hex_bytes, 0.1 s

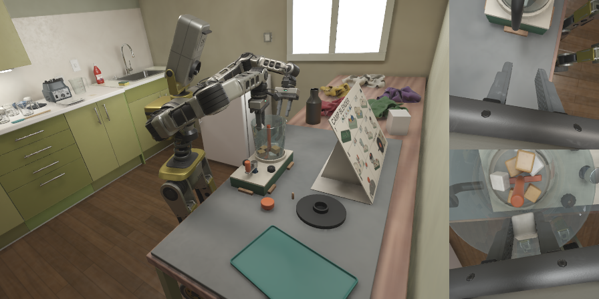R 103 439 1010, 0 100 0, -43 0 -90, 30. L 228 462 1173, -29 86 -42, -82 0 57, 33. Base. Camera 1589, -5 47 88, 99 12 0

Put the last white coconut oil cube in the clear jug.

7FE805892800800800BF8800800800800800800B35800800800
